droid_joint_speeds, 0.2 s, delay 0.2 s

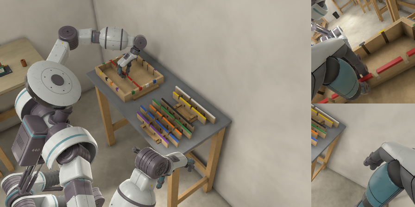R joints -32 68 118 122 102 -98 13, 377 -582 297, 0 0 -100, 100 0 0, 119, tips 21 -14 152, 30 130 154, 6 130 155. L joints 144 46 -113 85 127 -113 -140, 693 331 54, -5 1 -100, 100 2 -5, 7, tips 21 -44 153, 33 -71 155, 9 -71 155. Torso joints 274. Base. Camera -40 -1067 1366, 40 57 -72, 81 -59 -2

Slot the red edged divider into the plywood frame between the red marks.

[0.00, 0.00, 0.00, 0.00, 0.00, 0.00, 0.00, 0.00, 0.000, 0.000, 0.000, 0.000, 0.000, 0.000, 0.000, 0.000, 0.000, 0.07, 0.00, 0.08, -0.02, 0.07, -0.11, 0.10, 0.85, 0.000, 0.021, -0.001, 0.000, -0.023, -0.005, 0.000, -0.026, -0.004, 0.000, 0.000, 0.000, 0.00]
